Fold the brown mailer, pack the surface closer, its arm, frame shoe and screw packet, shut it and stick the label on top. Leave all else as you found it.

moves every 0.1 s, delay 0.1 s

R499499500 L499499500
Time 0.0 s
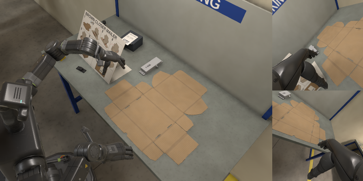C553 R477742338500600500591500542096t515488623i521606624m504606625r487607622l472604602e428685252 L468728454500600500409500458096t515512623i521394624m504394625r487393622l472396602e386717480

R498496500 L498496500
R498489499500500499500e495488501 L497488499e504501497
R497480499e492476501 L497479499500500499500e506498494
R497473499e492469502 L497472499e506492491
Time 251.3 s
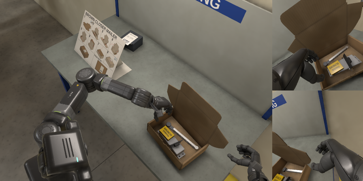C553 R603729337454562564581500558044t515517625i521577626m504577625r487577622l473580609e554726238 L529740393513597482418500443056t515489624i521417626m504418626r488417622l473415609e432711423

L469488544484500489500
L474488544485500489500
L484489543485500489500
L496489544484500489500
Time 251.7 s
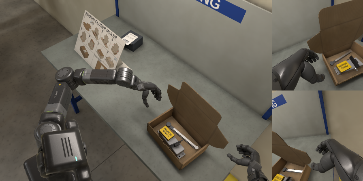C553 R603729337454562564581500558044t515517625i521577626m504577625r487577622l473580609e554726238 L519735411527588461418500443056t515489624i521417626m504418626r488417622l473415609e410714425

L510490543484500489500
L522491542485500489500
L529492541485500489500e528509499
L531493540485500489500
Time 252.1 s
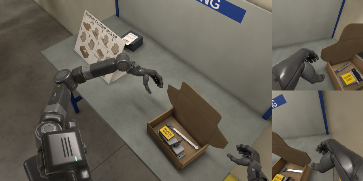C553 R603729337454562564581500558044t515517625i521577626m504577625r487577622l473580609e554726238 L527731428539571442417500444056t515489624i521417626m504418626r488417622l473415609e414718424

L524493531488499491500
L512497514
L502498502
hold
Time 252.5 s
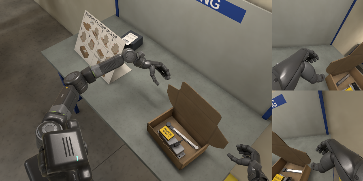C553 R603729337454562564581500558044t515517625i521577626m504577625r487577622l473580609e554726238 L534729436545561435418500443056t515489624i521417626m504418626r487417622l473415609e422720423

L498499499500500500500
hold
hold
hold
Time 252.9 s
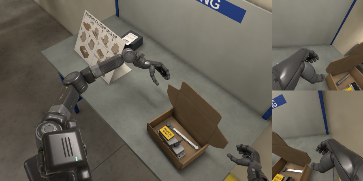C553 R603729337454562564581500558044t515517625i521577626m504577625r487577622l473580609e554726238 L534729436545561435418500443056t515489624i521417626m504418626r488417622l473415609e422720423

hold
L500498498
hold
hold
hold
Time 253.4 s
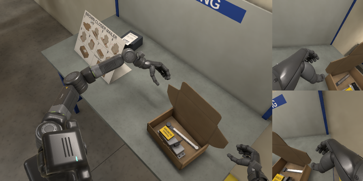C553 R603729337454562564581500558044t515517625i521577626m504577625r487577622l473580609e554726238 L534729436545561435418500443056t515489624i521417626m504418626r487417622l473415609e423720423

R490499512 L508498486t500497500i500502500m500503500r500503500l500503500
R481499525e501500508 L517498473t500495500i500504500m500505500r500505500l500505500
R476499532e501500511 L522499467i500504500r500505500
R477498529e502500512 L520499470t500499500i500501500m500501500l500503500
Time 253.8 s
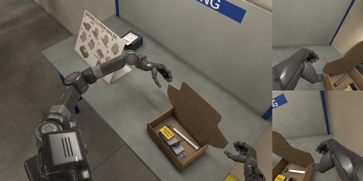C553 R599729344454562564582500558044t515517625i521577626m504577625r487577622l473580609e555726241 L539729429545561435418500443050t515486625i521420626m504421626r488420622l473419609e425720423

R485498518 L512498480t500494499i500504499m500502499
R494499506 L504499491t500499500i500502500m500501500
Lt500494499i500504499m500503499
Lt500502500i501500500m500500501
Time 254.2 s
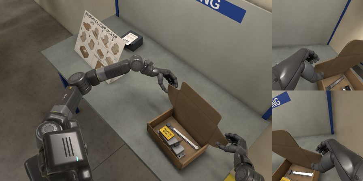C553 R594729350454562564581500558044t515517625i521577626m504577625r487577622l473580609e555726243 L544729423545561435418500443044t515482624i521423625m504423625r488422622l473421609e427720423

R499499499 Li501500500m500499500
Li500499500m500499500
hold
R500499499500501500500 L499499500
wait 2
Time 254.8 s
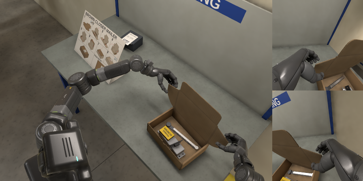C553 R594729350455562564582500557044t515517625i521577626m504577625r487577622l473580609e555726243 L544729423545561435418500443045t515483624i521423625m504423625r488422622l473421609e427721423

R499499499
hold
R499499499
Rt500506500i500494500m500495500r500495500l500497500 Lt500495500i500504500m500505500r500505500l500505500
hold
Rt500506500i500494500m500495500r500495500l500496500 Li500504500m500505500r500506500
Rt500506500i500494500m500495500r500495500l500496500 Lt500496500i500504500m500505500r500506500l500505500
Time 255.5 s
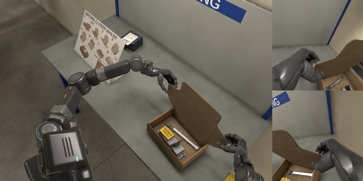C553 R594729350455562564582500557035t515522625i521571626m504572625r487573622l473577609e555726243 L544729423545561435418500443037t515479624i521427625m504427625r488426622l473425609e427721423

Ri500494500m500495500r500495500l500496500 Lm500505500r500506500
Rt500505500i500494500m500494500r500495500l500496500 Lt500497500i500504500m500505500r500506500l500505500
Rt500505500i500494500m500494500r500495500l500496500 Lt500497500i500503500m500505500r500506500l500505500
Rt500505500i500494500m500494500r500495500l500496500 Lt500497500i500504500m500505500r500506500l500505500
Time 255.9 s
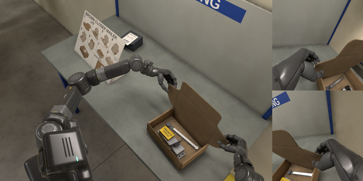C553 R594729350455562564582500557022t515528625i521565626m504566626r487567622l473572609e555726243 L544729423545561435418500443029t515476624i521431625m504433625r488434622l473430609e427721423

Rt500505500i500493500m500494500r500495500l500495500 Lt500496500i500503500m500505500r500506500l500505500
Rt499505500i500493500m500494500r500495500l500495500 Lt500496500i500504500m500505500r500506500l500505500
Rt499505500i500493500m500494500r500495500l500495500 Lt500496500i500504500m500505500r500506500l500505500
Rt500506500i500493500m500494500r500495500l500494500 Lt500496500m500505500r500506500l500505500
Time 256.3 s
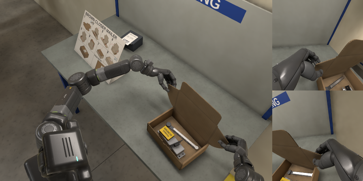C553 R594729350455562564582500557009t515534625i521557626m504559626r487561622l472566610e555726243 L544729423545561435418500443020t516472624i521435625m504439625r488441622l472437609e427721423

Rt500506499m500494499r500495500l500494500 Lt499496500i500504500m500505500r500506500l500505500
Rt500506499m500494499r500495500l500494500 Lt499496500i500504500m500505500r500505499l500505500
Rt500504498i500496498m500499499r500492500l500492500 Lt500496500i500504500m500505500l500505500
Rt501509497i500493497m500499499r500491500l500489500 Lt500495500i500504500m500505500l500505500
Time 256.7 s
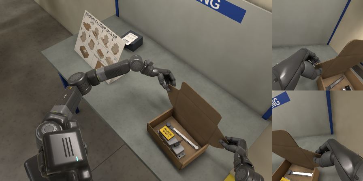C553 R594729350455562564582500557000t515538625i521553626m504553626r487555622l472559610e555726243 L544729423545561435418500443010t515467624i521440625m504446625r487448622l472443609e427721423

Rt502514495i499490496m500498498 Lt500495500i500504500r500501500
Rt502516495r501497499 Lt500495500i500504500
Rt502516494r501496498 Lt500501500i500504500m500501499
Li500504500
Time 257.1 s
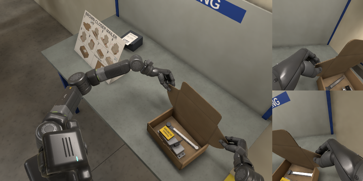C553 R594729350455562564582500557000t515538625i521551626m504552624r487550623l472549610e555726243 L543729423545561435418500443002t515464625i521445625m504448626r487449622l472447609e427721423

Rr501496498 Lt500498499l500501500
Rt501515495 Lt501491498i500501499m500503499l500504500
Lt501486496i500503498m500504498r500501499
Lt501484495i499505497m500505498r500502499
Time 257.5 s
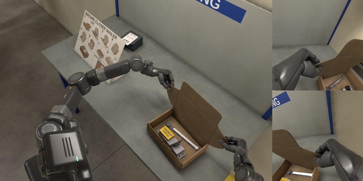C553 R594729350455562564582500557000t515538624i521552626m504552624r487550622l472549610e555726243 L544729423545561435418500443000t515463624i521447625m504448625r487449622l472449609e427721423

Lm501506497
hold
L499499500i500505498r501502499
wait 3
R495499497500507500500 L496499497500492500500
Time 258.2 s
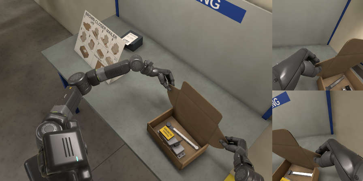C553 R594729350455562564582500557000t515538624i521552626m504552624r487550622l472549610e555726243 L544729423545561435418500443000t515461624i521448624m504448625r488449621l472451609e427721423

R491499496500513500500 L493499493500486500500
R488499495500516500500 L491499490500483500500
R488499496500517500500 L492499490500483500500e484491503
R488499497500517500500 L493499490500483500500
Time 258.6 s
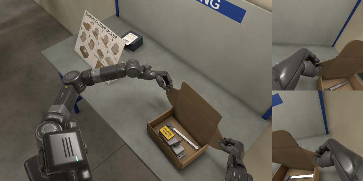C553 R591729349470562572592500539000t515538624i521552626m504552624r487551623l472549610e554726235 L541729421558562447432500427000t515461624i521448624m504448625r488448622l472451609e419718424

R487499497500517500500 L494499489499483500500
R487499498500517501500 L494500489499483500500
R487499498501517501500 L494500488500483500500
R486499501501516500500 L496499486500484500500
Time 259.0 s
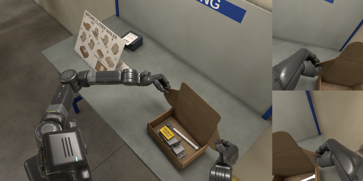C553 R588729347488562578599500515000t515539624i521552626m504552624r487551623l472549610e553727233 L539729418569562462452501412000t515461624i521448624m504448626r488447622l472451609e417718424

R484499503500516500500 L498499484499484500500
R483499505500516501500 L500499483499484500500
R483499505500516501500e503503522 L500500482500484500500
R483500505500516500500 L501500481500484500500e526502496
